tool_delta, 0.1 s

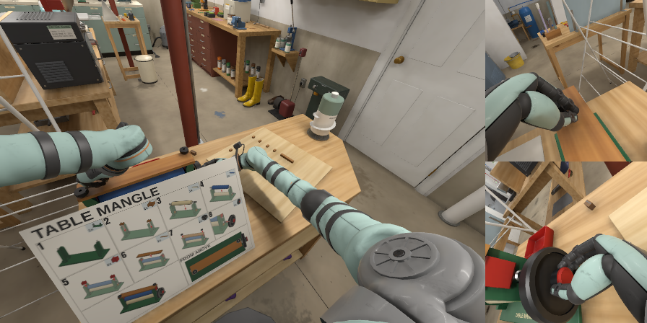R -111 527 483, -82 9 -57, -46 50 74, 22, tips 9 20 104, 17 53 104, 3 57 105. L -349 416 330, -24 89 39, 85 0 53, 0, tips 12 -35 104, 19 -42 105, 3 -41 104. Base. Head -31 37. Camera 599, 5 70 72, 100 -7 0

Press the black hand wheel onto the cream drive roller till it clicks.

R501500504500500500485t508536483i500477489m501487495 L499499501t501498499i499503499m500500500 B500500500 E500500
